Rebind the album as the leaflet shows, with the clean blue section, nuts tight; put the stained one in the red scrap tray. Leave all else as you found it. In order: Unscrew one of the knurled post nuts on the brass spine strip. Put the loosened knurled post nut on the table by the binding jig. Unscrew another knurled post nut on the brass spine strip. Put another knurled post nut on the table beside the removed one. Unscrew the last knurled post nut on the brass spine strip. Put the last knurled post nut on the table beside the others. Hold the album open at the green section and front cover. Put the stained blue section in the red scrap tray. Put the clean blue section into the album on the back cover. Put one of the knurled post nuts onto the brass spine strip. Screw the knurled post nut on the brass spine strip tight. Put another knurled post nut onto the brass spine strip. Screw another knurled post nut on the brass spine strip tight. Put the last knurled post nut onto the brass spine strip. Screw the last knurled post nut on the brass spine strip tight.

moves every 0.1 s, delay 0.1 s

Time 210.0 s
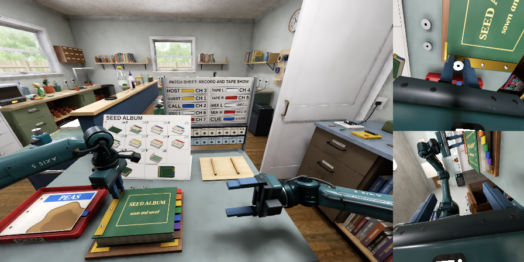C525 R518583315401507491507600500096e625552271 L429601334500600498475498403019e380551278

L500500502502560500500
L500500502502561500500e498496498
L500500502502561500500
L500500503502561500500
L501500503502561500500
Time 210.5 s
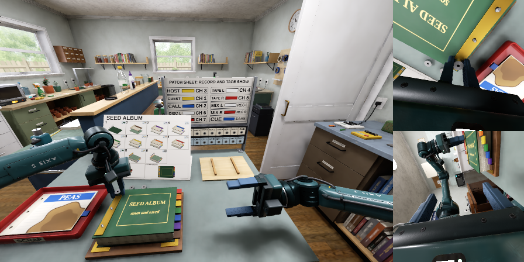C525 R518583315401507491507600500096e625553272 L429602333500600498402499480019e380551278

L501500503502561499500
L501500503501561499500
L502500503501561499500
L502500503502562499500
L503500503502561499500e499497499
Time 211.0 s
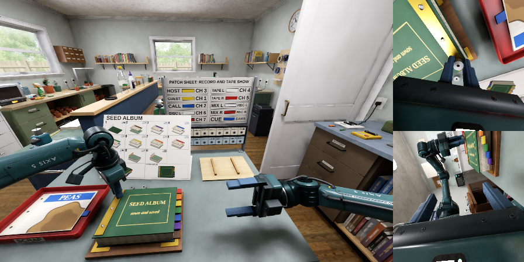C525 R518583315401507491507600500096e625553272 L429602333499600498430501572019e380551278

L503500502502561499500
L503500502501561500500
L503500502501562500500
L503500501501562499500
L503500501501561499500
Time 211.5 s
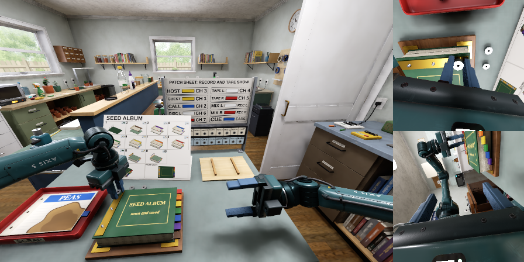C525 R518583315401507491507600500096e625553272 L429602334499600499544501590019e380551278

L503500500501561499500
L503500500501561500500e499497499
L503500500501561500500
L502500500501561500500
L502500500500562500500
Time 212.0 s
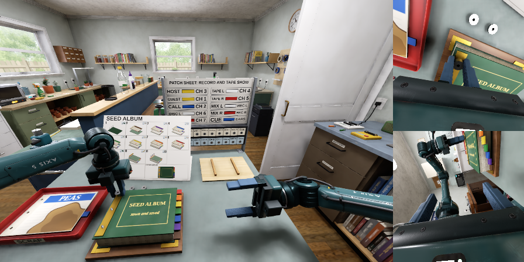C525 R518584314401507491507600500096e625553272 L429602334499600499600501500019e380551278

L501500499500558500500
L501500499500537500500
L501500500500510500510
L501500500500478500507
L500500500500453500500
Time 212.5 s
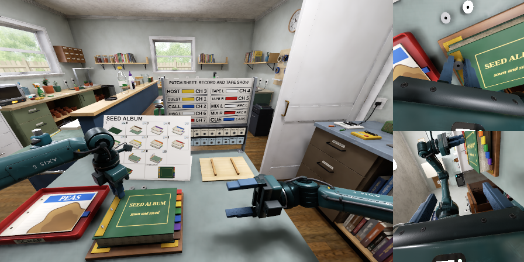C525 R518584314401507491507600500096e625553272 L429602334500600499588500452025e380551278

L500500500499442499500e498498498
L500500500499439499500
L500500500499439500500
L500500500499439500500
L500500500500439500500
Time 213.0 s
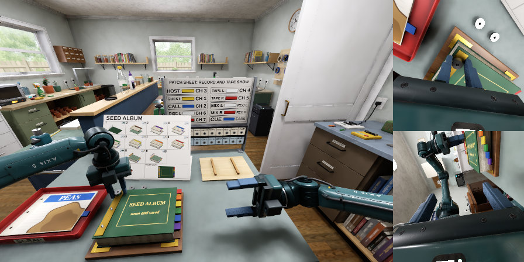C525 R518583315401507491507600500096e625553271 L429602334500600499584501554026e380550278

L500500500500439500500
L500501500499438500500e499499499
L500500500499439499500
L500500500500439500500
L500500500499438500500
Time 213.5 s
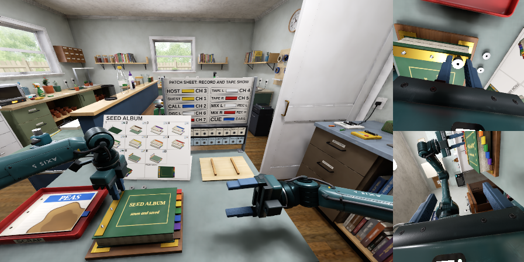C525 R518583315401507491507600500096e625553271 L429602334500600499477501597026e380551278

L500500500499438500500
L500500500500440500500e498498498
L500500500500440500500
L500499500499439499500
L500500500499438499500
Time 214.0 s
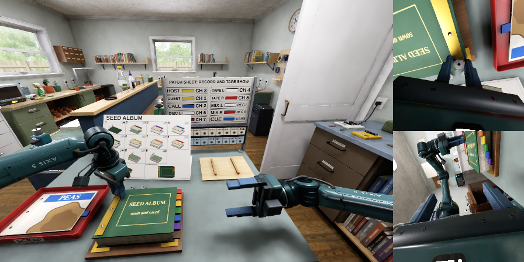C525 R518583315401507491507600500096e625553271 L429602334500600499402500522026e380551278

L500501500499439500500
L500500500499438500500e499498499
L500500500499439500500
L500500500500439500500
L500500500499439500500
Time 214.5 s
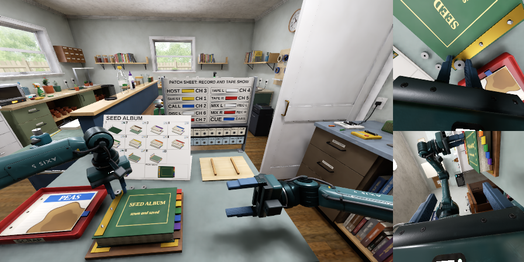C525 R518583315401507491507600500096e625553271 L429602334500600499438500421026e380551278

L500500500499439500500
L500500500499439500500
L500500500499438500500e499498499
L500500500499443500500
L500500500500464500500
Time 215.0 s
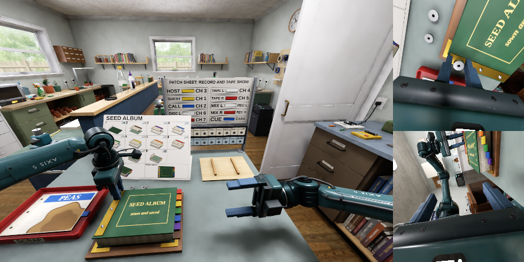C525 R518583315401507491507600500096e625553271 L429602334500600499543499410026e380551278

L500500500500487500500
hold
hold
L500500500500501500489
L500500500500505500500
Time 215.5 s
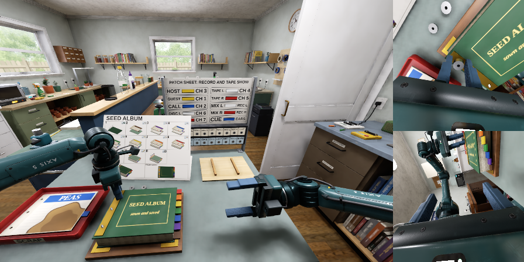C525 R518583314401507491507600500096e625553271 L429602334500600499553499415021e380552278

L500500500501526500500
L500500500501548500500
L500500500501559500494
L500500501501561500500
L500500501501560500500
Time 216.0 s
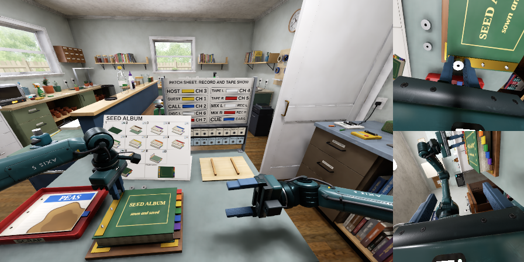C525 R518583315401507491507600500096e625553272 L429602334500600499475499403020e380552278

L500500501501560500500
L500500502502561500500e500495501
L500500502502561500500
L500500502502561500500
L501500502502561500500
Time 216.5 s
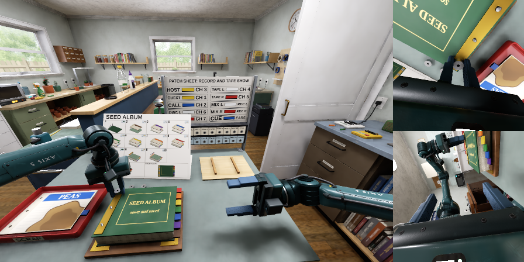C525 R518582315401507491507600500096e625552271 L429601333500600498405499469020e380549278

L501500502502561500500
L502500501501561500500
L501500501501560500500
L501500501501560500500
L501500501501562500500e500496500
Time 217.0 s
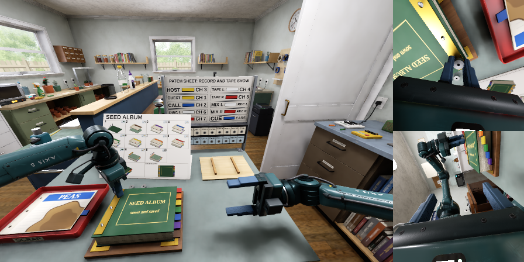C525 R518582315401507491507600500096e625552271 L429601334500600499430500572019e380550278

L501500501501561500500
L501500501501561500500
L501500501501561500500
L501500501501561500500
L501500501501561500500
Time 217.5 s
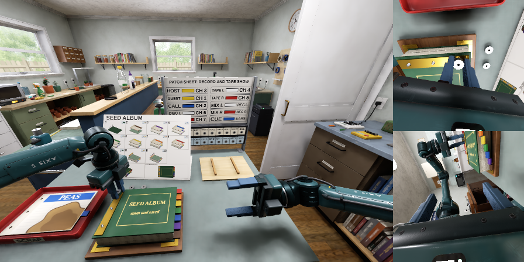C525 R518583315401507491507600500096e625553271 L429602334500600499534501594019e380550278

L501500501501561500500
L501500501501561500500
L501500501501562500500e499497499
L501500501501562499500
L501500501501561499500
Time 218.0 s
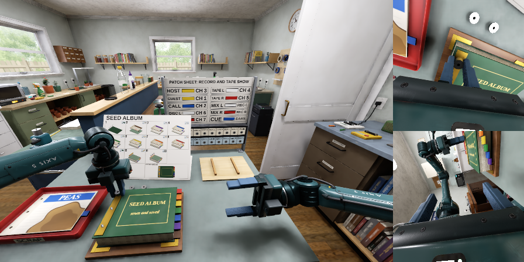C525 R518583315401507491507600500096e625553271 L429602333499600498600501510019e380550278

L501500501501556499500
L501500501501537500500
L502500501501511500510
L502500501501478499507
L501500501500452499500
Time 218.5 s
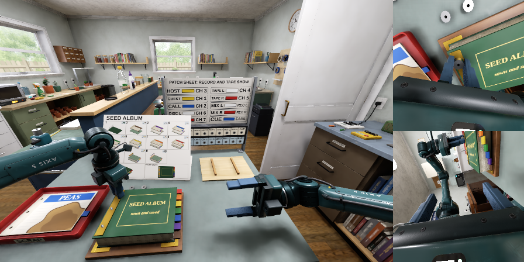C525 R518583315401507491507600500096e625553271 L429602334500600499587500451024e380550278

L500500500499441500500e499498499
L500500500499439500500
L500500500500439500500
L500501500499439500500
L500500500499438500500
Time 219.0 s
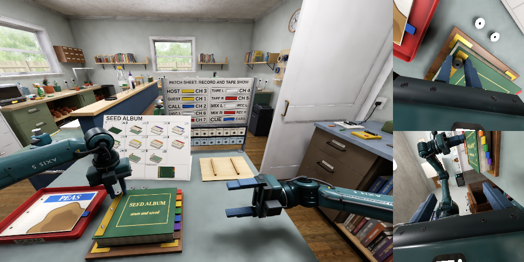C525 R518583314401507491507600500096e625553271 L429602334500600499584501554026e380551278

L500500500499439500500e499498499
L500500500500439500500
L500500500500439500500
L500500500500438499500
L500500500500438499500
